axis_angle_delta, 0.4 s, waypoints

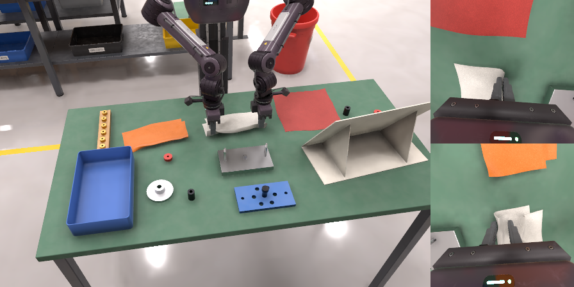R 588 -96 890, 0 0 -100, -100 1 0, 24. L 583 102 884, 0 1 -100, 100 0 0, 3. Base. Camera 1621 -221 1872, -69 9 -72, 14 99 -1

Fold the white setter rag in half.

right position: -0.3 0.3 1.7; rotation: 0.95 0.27 0.14 0.3
left position: 0.0 0.0 0.0; rotation: -0.64 -0.09 0.77 0.6; gripper: 0.1
base: 0.0 0.1 0.0
